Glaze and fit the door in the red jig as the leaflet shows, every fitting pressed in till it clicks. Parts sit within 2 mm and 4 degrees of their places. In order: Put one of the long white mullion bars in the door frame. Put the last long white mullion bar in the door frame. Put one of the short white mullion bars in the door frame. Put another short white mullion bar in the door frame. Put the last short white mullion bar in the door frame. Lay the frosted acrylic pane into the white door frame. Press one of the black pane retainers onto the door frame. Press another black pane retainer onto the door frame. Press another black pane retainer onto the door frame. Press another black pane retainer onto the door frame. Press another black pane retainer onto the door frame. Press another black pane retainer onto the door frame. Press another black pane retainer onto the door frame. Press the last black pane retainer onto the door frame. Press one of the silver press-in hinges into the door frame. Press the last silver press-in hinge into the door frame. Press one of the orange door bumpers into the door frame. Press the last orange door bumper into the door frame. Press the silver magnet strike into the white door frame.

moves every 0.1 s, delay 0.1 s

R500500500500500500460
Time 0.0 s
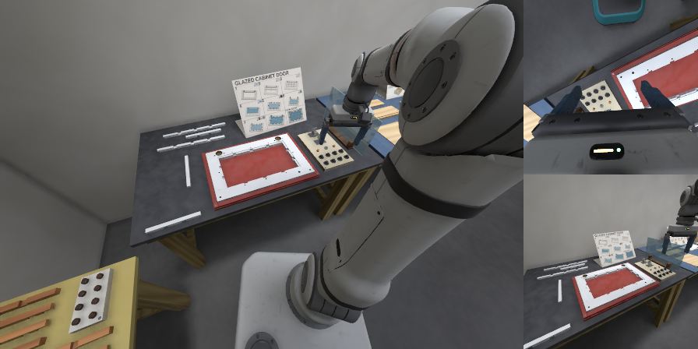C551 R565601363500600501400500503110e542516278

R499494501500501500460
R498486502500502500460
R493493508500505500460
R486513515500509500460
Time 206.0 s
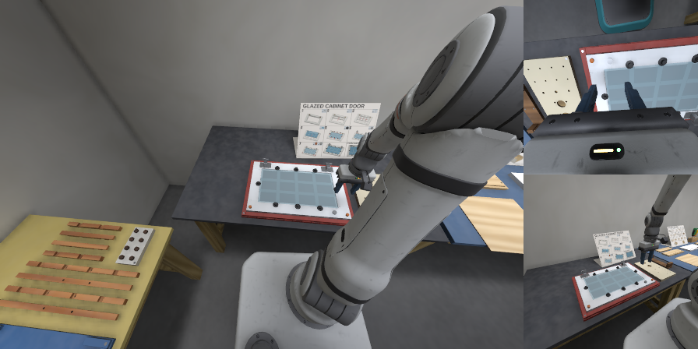C551 R580644341500600500400500509050e550519285

hold
hold
hold
hold
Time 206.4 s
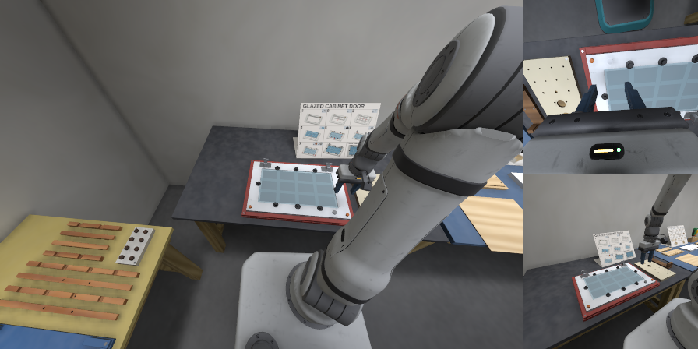C551 R580644341500600500400500510050e550519285

done
